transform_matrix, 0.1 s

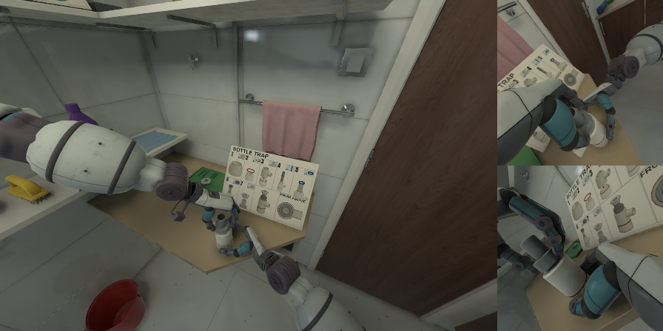R 573 155 26, -2 96 -30, 100 3 0, 58, tips 22 19 153, 31 96 155, 7 98 154. L 572 158 135, -1 0 -100, -50 87 0, 45, tips 21 -23 153, 34 -88 155, 9 -89 154. Base. Camera 212 11 657, 81 11 -57, 14 -99 0
right matrix: -0.011 1.000 -0.024 0.573 0.295 0.027 0.955 0.155 0.955 0.004 -0.295 0.026; gripper: 0.058; thumb: 0.022 0.019 0.153; index: 0.031 0.096 0.155; middle: 0.007 0.098 0.154
left matrix: -0.865 -0.501 -0.010 0.572 -0.501 0.865 -0.004 0.158 0.011 0.001 -1.000 0.135; gripper: 0.045; thumb: 0.021 -0.023 0.153; index: 0.034 -0.088 0.155; middle: 0.009 -0.089 0.154
base: 0.000 0.000 0.000

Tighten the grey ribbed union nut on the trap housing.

right matrix: -0.011 1.000 -0.026 0.574 0.299 0.028 0.954 0.155 0.954 0.003 -0.299 0.021; gripper: 0.043; thumb: 0.020 0.056 0.144; index: 0.030 0.074 0.151; middle: 0.006 0.085 0.152
left matrix: -0.927 -0.375 -0.016 0.573 -0.375 0.927 -0.003 0.158 0.016 0.003 -1.000 0.135; gripper: 0.030; thumb: 0.022 -0.039 0.150; index: 0.033 -0.078 0.153; middle: 0.009 -0.082 0.152
